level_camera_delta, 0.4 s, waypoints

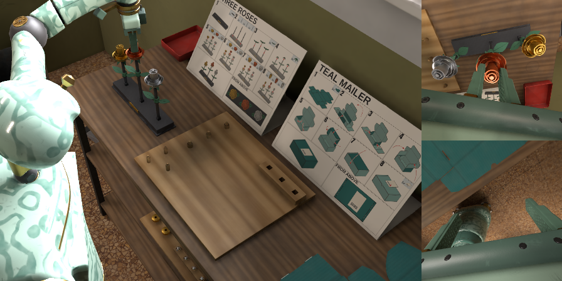R 194 901 302, 0 100 0, 27 0 -96, 110. L -236 879 1217, 0 100 1, -22 -1 98, 23. Base. Camera 1127, 0 73 68, 100 1 0

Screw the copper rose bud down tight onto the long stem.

R500500500 L499499500500471500515 B500500500
